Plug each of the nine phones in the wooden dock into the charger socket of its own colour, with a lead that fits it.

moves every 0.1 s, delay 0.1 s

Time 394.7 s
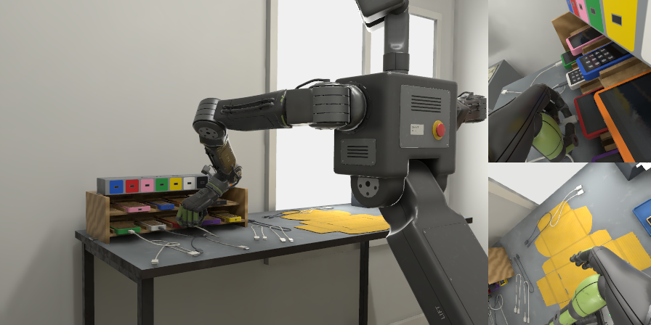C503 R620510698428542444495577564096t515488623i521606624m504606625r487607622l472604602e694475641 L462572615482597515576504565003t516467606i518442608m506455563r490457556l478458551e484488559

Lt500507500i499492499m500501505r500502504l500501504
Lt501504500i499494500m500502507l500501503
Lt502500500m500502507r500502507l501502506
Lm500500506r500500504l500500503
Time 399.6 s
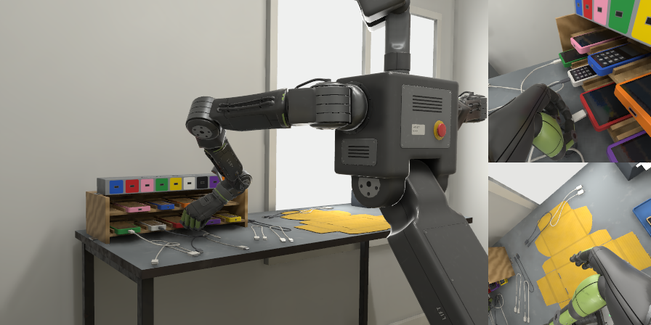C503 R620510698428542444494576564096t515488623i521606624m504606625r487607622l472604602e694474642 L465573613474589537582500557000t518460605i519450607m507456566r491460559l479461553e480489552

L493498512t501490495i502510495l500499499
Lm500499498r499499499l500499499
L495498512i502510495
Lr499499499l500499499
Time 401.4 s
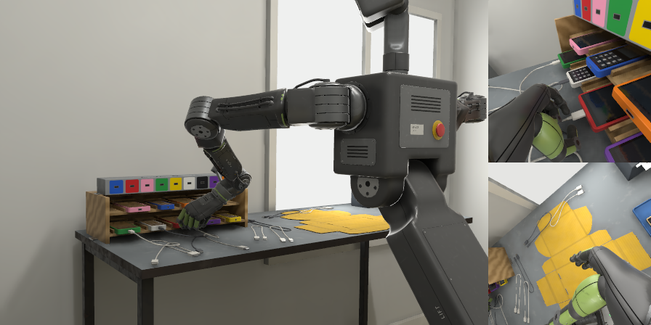C503 R620510698428542444495577564096t515488623i521606624m504606625r487607622l472604602e694475641 L464572613474589537582500557009t518470606i518435607m507457571r490460565l478460557e480488551

L501495496l501500501e500496501
L502491494i500501500e499493499
L504490492
L506491490
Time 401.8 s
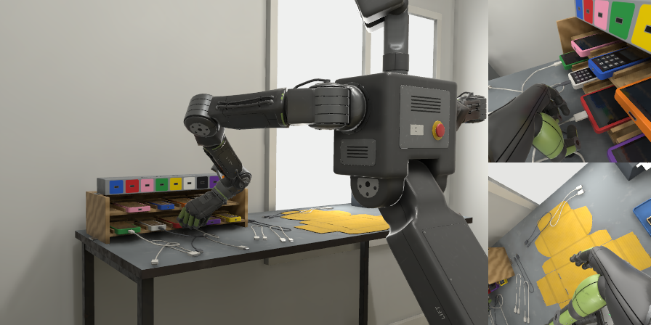C503 R620510698428542444494577564096t515488623i521606624m504606625r487607622l472604602e694475641 L465571612474589537582500557008t518470607i518436608m507457574r490460566l479461559e479486550

L504495493
L501498497
hold
hold
L506497490
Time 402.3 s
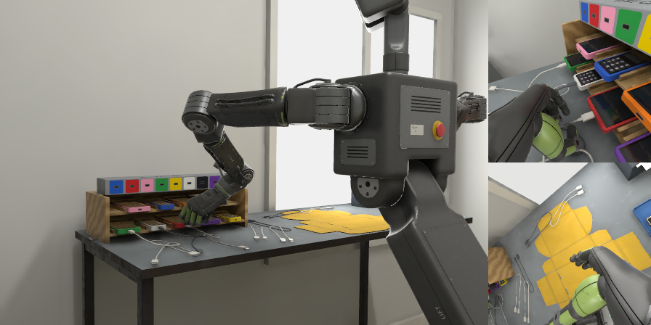C503 R620510698428542444494577564096t515488623i521606624m504606625r487607622l472604602e694475641 L466568610474589537582500557008t518470607i518436608m507457574r490460566l479460559e478485548

L512494480
L514492477501497500500
L512491478500492500500t499506500i499494500
L508490483500483500500t497518504i497483504
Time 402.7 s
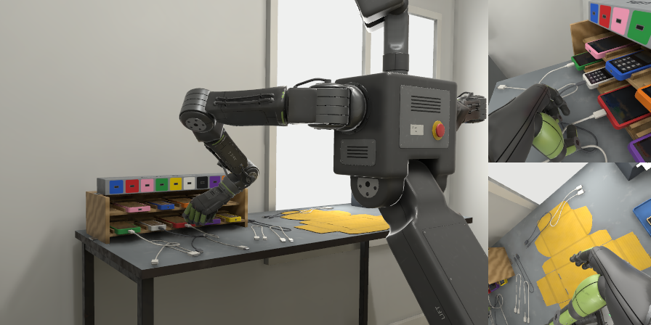C503 R620510698428542444494577564096t515488623i521606624m504606625r487607622l472604602e694475641 L471566603473589537581500558008t518470607i518436608m507457574r490460566l479460559e477484544

L504490489500474500500t497520512i497476516
L502490492500470500500t499520516i499481516
L501491493500470500500i500491510
L500494490500469500500t502505506i501498503e506502514
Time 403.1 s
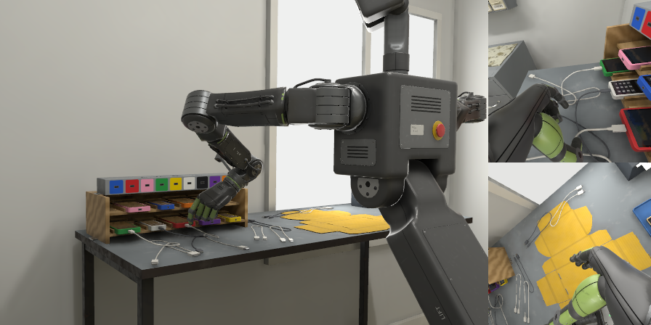C503 R620510698428542444495577564096t515488623i521606624m504606625r487607622l472604602e694475641 L473561597461589524552500586045t515493621i515411624m507457575r490460566l479460559e479486549

L500497488500469500500t500501502e506497514
L500499488500470500500t500501501e506497514
L499501488500470500500t499501500e505496510
L499501488501470500500e503501506
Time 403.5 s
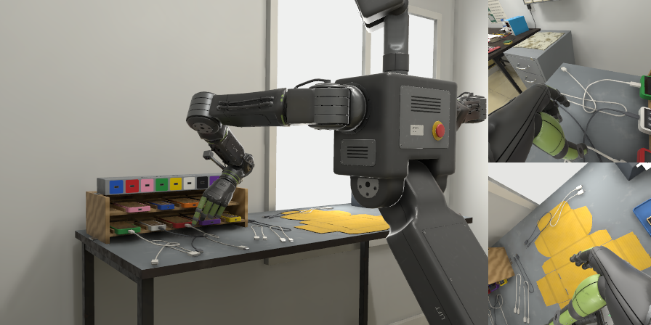C503 R620510698428542444495577564096t515488623i521606624m504606625r487607622l472604602e694475641 L473561592455589505513500599048t516496625i515410626m507457575r490460566l479460559e481485553

L499502488501470500500e501507502
L499504488500469500500e501511501
L498503488500469500500
L498502488501470500500
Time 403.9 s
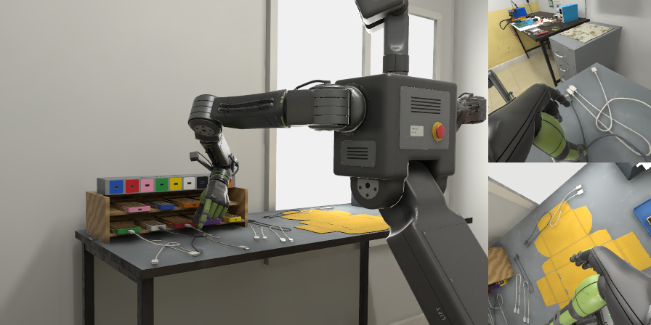C503 R620510698428542444495577564096t515488623i521606624m504606625r487607622l472604602e694475641 L472562587457589484466500594049t515497624i515410626m507457575r490460566l479460559e481487555

L498503486500470500500
L498503486500470500500
L498503487500470500500
L497503487501470500500
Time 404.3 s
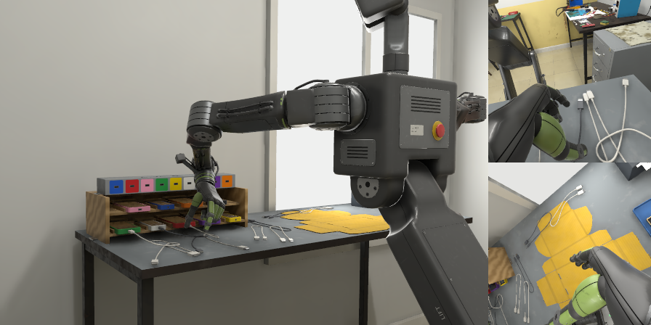C503 R620510698428542444495577564096t515488623i521606624m504606625r487607622l472604602e694475641 L472563581469589467427500568049t515497624i515410626m507457575r490460566l479460559e480491551

L497503487501470500500
L497503486500470500500
L497503486500470500500
L497503486501470501500
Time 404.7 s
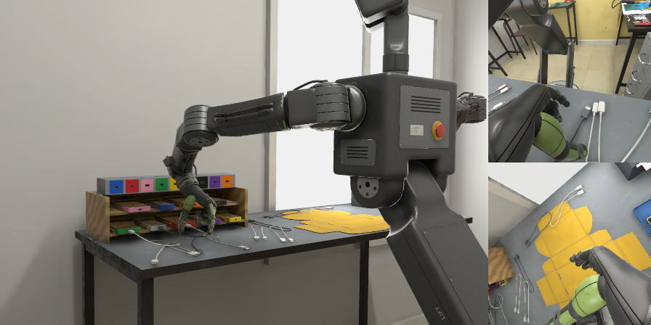C503 R620510698428542444494577564096t515488623i521606624m504606625r487607622l472604602e694475641 L472565575488589456404500528049t515497624i515410626m507457575r490460566l479460559e478494544

L498503485501470501500
L498504485500470500500
L498505487500470499500
L498506488501471500500
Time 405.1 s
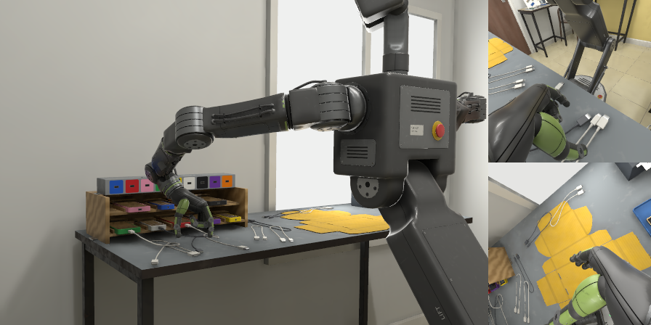C503 R620510698428542444494577564096t515488623i521606624m504606625r487607622l472604602e694475641 L471567569511589455403500476049t515497624i515410626m507457575r490460566l479460559e474496528

L498507490501473501500
L499506492500479500500
L499505493500484500500
L499504495500488500500
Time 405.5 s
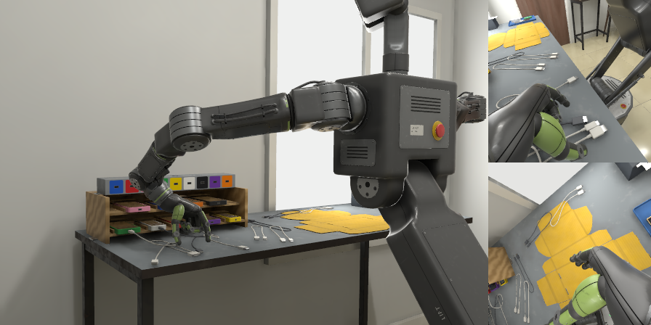C503 R620510698428542444495577564096t515488623i521606624m504606625r487607622l472604602e694475641 L471569566525589462417500445049t515497624i515410626m507457575r490460566l479460559e474496519

L500502496501491500500
L500501497501495500500
hold
L500499500500500500500
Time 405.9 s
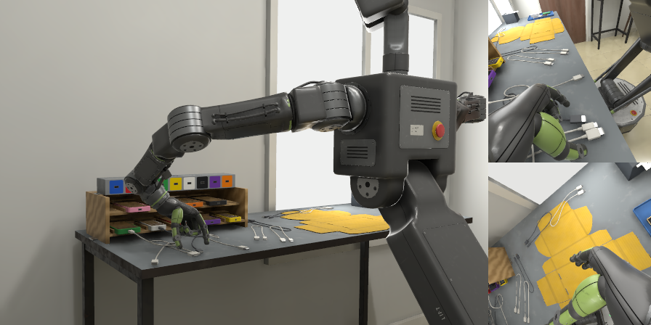C503 R619510698428542444495577564096t515488623i521606624m504606625r487607622l472604602e694475641 L471571565531589466426500433049t515497624i515410626m507457575r490460566l479460559e474496514

hold
L501499498
L500497491499502502500
L498495483497503504500
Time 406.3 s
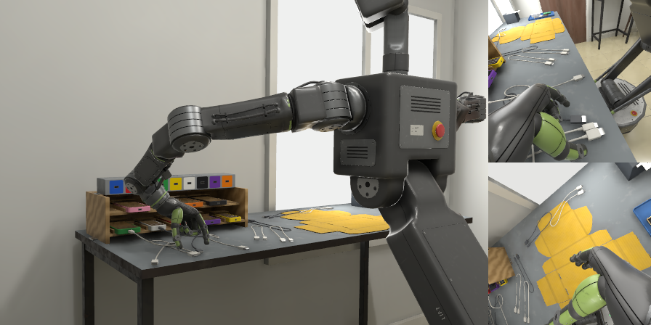C503 R619510698428542444495577564096t515488623i521606624m504606625r487607622l472604602e694475641 L471571564530589466425500433049t515497624i515410626m507457575r490460566l479460559e474496513

L497494478496504505500
L498495477496505505500
L498498481497505504500
L498502485497503503500
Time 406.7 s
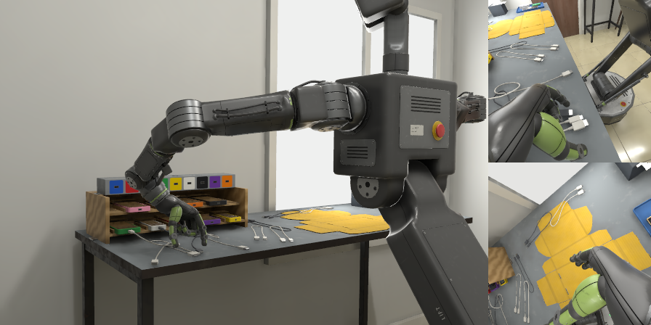C503 R620510698428542444494577564096t515488623i521606624m504606625r487607622l472604602e694475641 L469569556522589460422492438049t515497624i515410626m507457575r490460566l479460559e474493508

L499506491
L500508496
L501507499500501500500
L500505499
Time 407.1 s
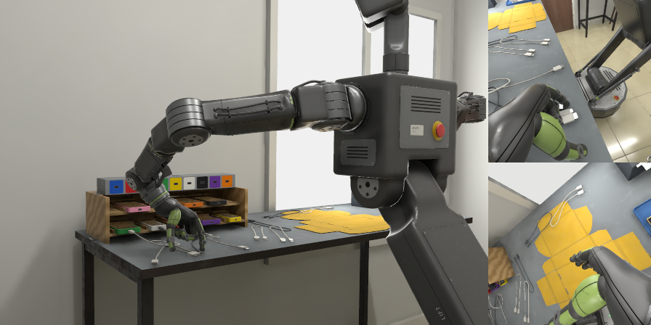C503 R619510698428542444495577564096t515488623i521606624m504606625r487607622l472604602e694475641 L469572552519588457421488440049t515497624i515410626m507457575r490460566l479460559e474493506

L498503497
L495500495
L492500493
L489500493
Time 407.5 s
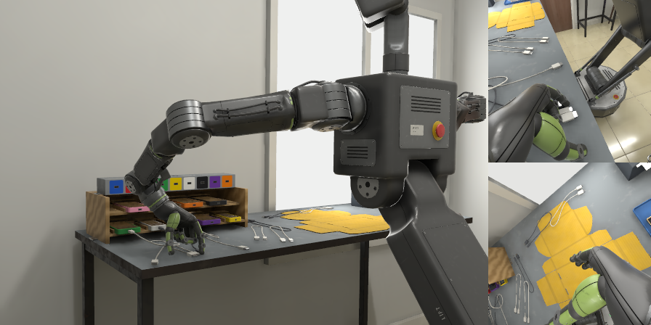C503 R620510698428542444495577564096t515488623i521606624m504606625r487607622l472604602e694475641 L467573551518588457420488441049t515497624i515409626m507457575r490460566l479460559e474494507

L487499496i499501500
L487499498
L489500499
L491499499
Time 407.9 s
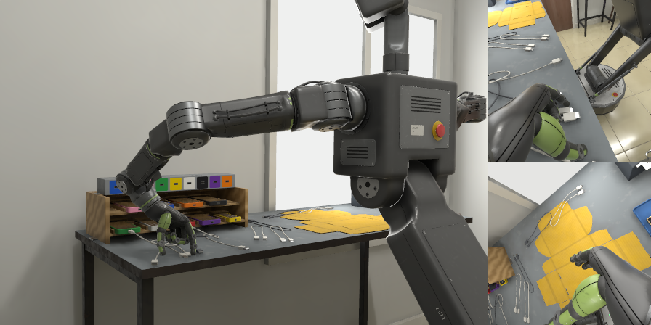C503 R619510698428542444495577564096t515488623i521606624m504606625r487607622l472604602e694475641 L462573549518588457420488441049t515497624i515409626m507457575r490460566l479460559e474495509

L494495499
L499491500
L503490502501500499500
L504493505502500498500
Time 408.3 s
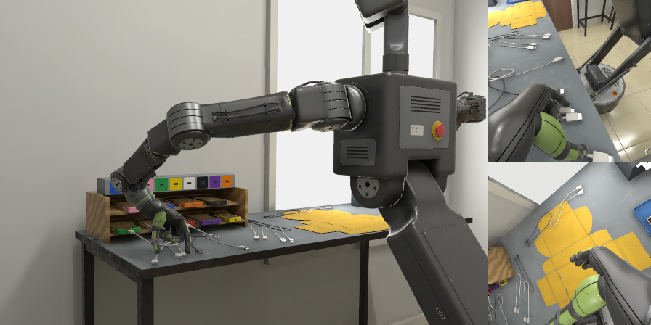C503 R619510698428542444495577564096t515488623i521606624m504606625r487607622l472604602e694475641 L459571549518588457420488441049t515497624i515410626m507457575r490460566l479460559e474495510

L505498508502500497500
L506503510503500495500
L507506510504500495500
L507506509504500495500
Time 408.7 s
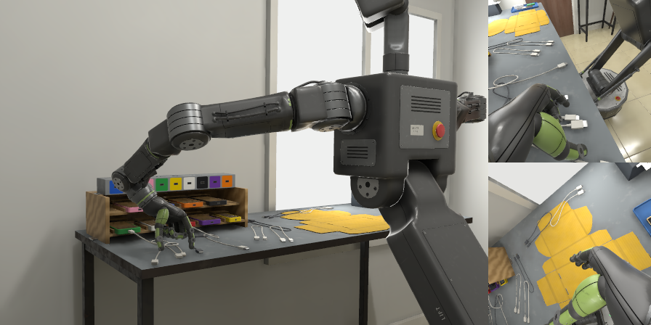C503 R620510698428542444495577564096t515488623i521606624m504606625r487607622l472604602e694475641 L462571553523589460420494441049t515497624i515410626m507457575r490460566l479460559e474496512

L504503506
hold
hold
hold
L504497502501504498500
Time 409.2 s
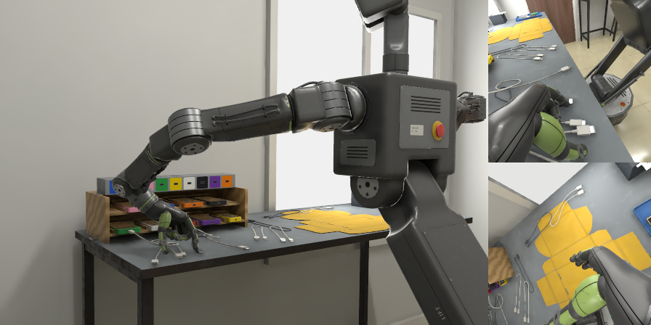C503 R620510698428542444495577564096t515488623i521606624m504606625r487607622l472604602e694475641 L464573556527589463420500441049t515497624i515410626m507457575r490460566l479460559e474498515

L507495506502509497500
L509494510502512497500
L510494510502513496500
L511494510502514495500
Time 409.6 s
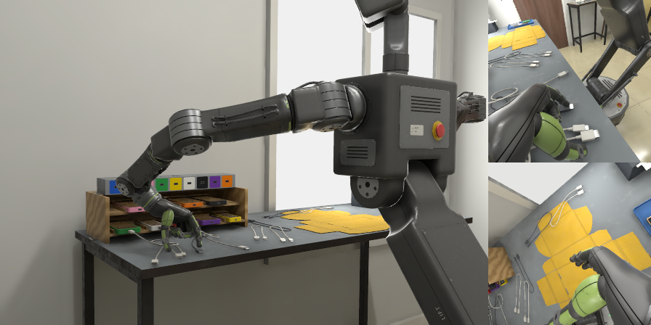C503 R619510698428542444495577564096t515488623i521606624m504606625r487607622l472604602e694475641 L466571559525589462412505453049t515497624i515410626m507457575r490460566l479460559e474498520

L511494510502515496500
L510497509501513497500
L508501507501510497500
L505505503501506498500
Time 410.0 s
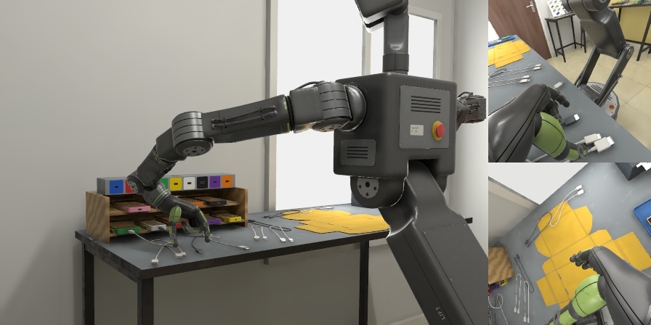C503 R620510698428542444495577564096t515488623i521606624m504606625r487607622l472604602e694475641 L471569564522589459405511472049t515497624i515410626m507457575r490460566l479460559e475500527

L502508500
L500508499
L499506498
L498503498
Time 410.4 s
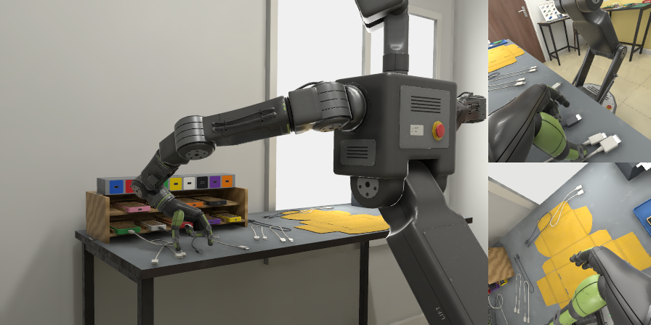C503 R620510698428542444495577564096t515488623i521606624m504606625r487607622l472604602e694475641 L472572564522588459404512475049t515497624i515410626m507457575r490460566l479460559e476501529

L496500498
L492500496
L491500495t499501500
L492500493
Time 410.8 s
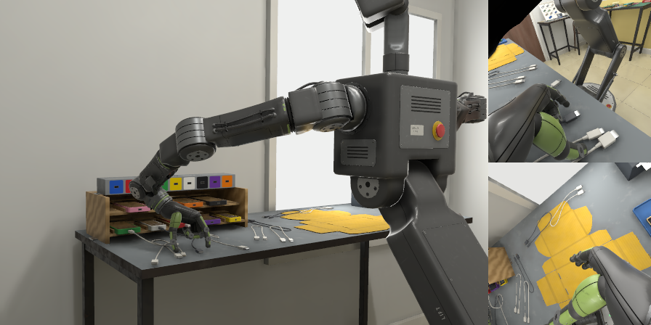C503 R620510698428542444494577564096t515488623i521606624m504606625r487607622l472604602e694475641 L469573564522589459404512475048t516496625i515410626m507457575r490460566l479460559e476502530

L493500490t499502500
L495500487
L497500487
L498500488t499503500
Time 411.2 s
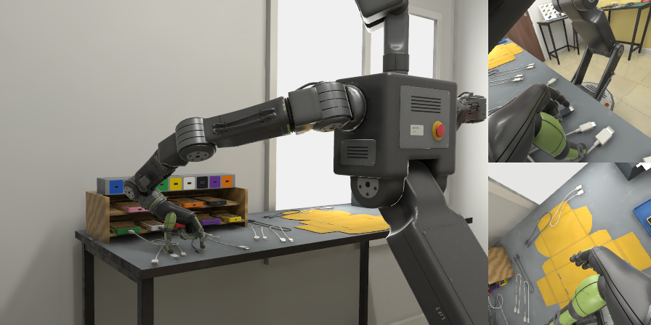C503 R620510698428542444495577564096t515488623i521606624m504606625r487607622l472604602e694475641 L466573560521589459404512475048t515496625i515410626m507457575r490460566l479460559e476502529

L498499490t500500498i500503496
L499496494t502493493i501511484
L501492498t501488484i501511483
L501491501500500501500t501490484i502509487e498491499
